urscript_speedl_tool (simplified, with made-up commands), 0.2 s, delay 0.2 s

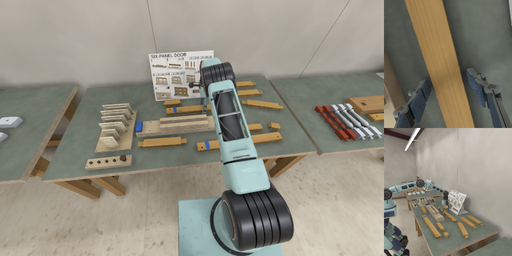R 75 701 715, 0 100 0, -13 0 99, 68. Base. Camera 727, 0 79 61, 100 0 0

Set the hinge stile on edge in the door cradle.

speedl(in_tool([0.000, 0.000, 0.000, 0.00, 0.00, 0.00]), a=5)
rq_move(184)
set_base([0.000, 0.000, 0.00])
